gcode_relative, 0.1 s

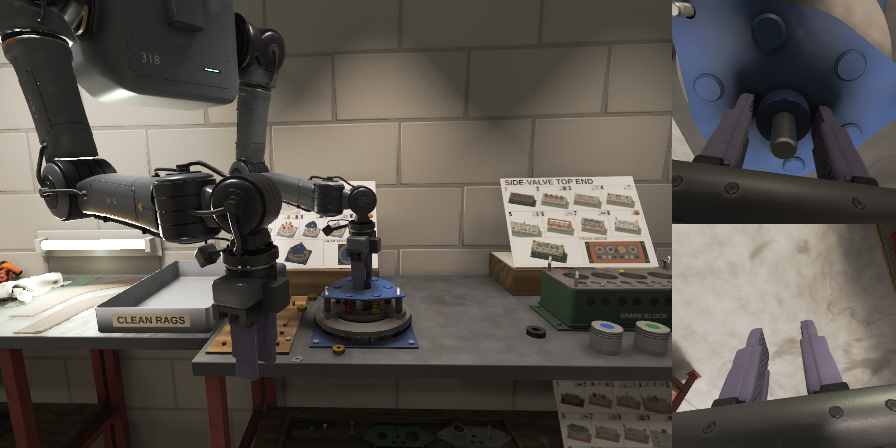R 479 -161 160, -1 0 -100, -27 96 0, 31. L 326 297 110, 1 0 -100, -28 96 0, 52. Base. Camera 842 -435 419, -62 76 -18, 78 63 -2

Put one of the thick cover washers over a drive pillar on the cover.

T1 G91 G1 X-7.3 Y8.5 Z-0.2 A0.0 B0.0 C2.5 S37.5
T2 G91 G1 X-0.2 Y0.0 Z9.8
